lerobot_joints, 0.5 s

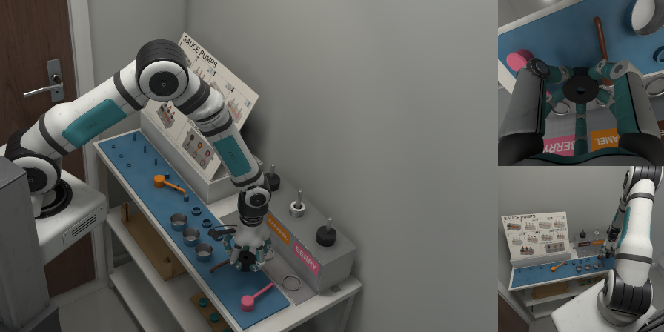R joints 45 45 107 0 28 -44, 412 -357 75, 0 0 -100, 100 -3 0, 46, tips 0 -31 145, 29 -10 145, 18 25 145, -18 25 145, -30 -10 145. Torso joints 735. Base. Camera -564 -906 1330, 66 39 -64, 57 -82 9
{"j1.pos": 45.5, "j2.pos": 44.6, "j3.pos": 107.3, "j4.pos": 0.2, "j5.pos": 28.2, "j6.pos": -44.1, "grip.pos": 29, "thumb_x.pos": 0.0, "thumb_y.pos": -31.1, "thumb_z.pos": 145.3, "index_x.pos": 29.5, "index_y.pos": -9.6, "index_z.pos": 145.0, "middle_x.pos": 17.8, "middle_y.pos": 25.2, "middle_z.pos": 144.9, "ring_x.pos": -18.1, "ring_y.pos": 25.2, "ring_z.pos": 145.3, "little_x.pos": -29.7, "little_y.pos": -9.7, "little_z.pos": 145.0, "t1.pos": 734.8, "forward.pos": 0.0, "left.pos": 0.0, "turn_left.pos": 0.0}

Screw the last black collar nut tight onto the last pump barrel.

{"j1.pos": 44.0, "j2.pos": 41.1, "j3.pos": 105.1, "j4.pos": 0.0, "j5.pos": 33.9, "j6.pos": -63.3, "grip.pos": 20, "thumb_x.pos": 0.0, "thumb_y.pos": -17.3, "thumb_z.pos": 139.1, "index_x.pos": 11.5, "index_y.pos": -3.6, "index_z.pos": 136.4, "middle_x.pos": 7.0, "middle_y.pos": 9.3, "middle_z.pos": 136.9, "ring_x.pos": -6.2, "ring_y.pos": 8.8, "ring_z.pos": 136.3, "little_x.pos": -11.2, "little_y.pos": -3.8, "little_z.pos": 136.3, "t1.pos": 734.8, "forward.pos": 0.0, "left.pos": 0.2, "turn_left.pos": 0.0}
